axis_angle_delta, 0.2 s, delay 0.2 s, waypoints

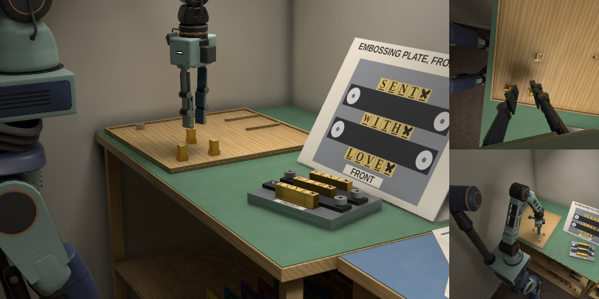R 398 10 95, -1 2 -100, 90 44 1, 33. Base. Camera -292 -1476 498, 44 85 -28, 89 -46 -2

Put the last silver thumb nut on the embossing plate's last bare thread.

position: -1.3 11.8 0.0; rotation: 0.04 -0.04 1.00 29.2; gripper: 3.2
base: 0.0 0.0 0.0
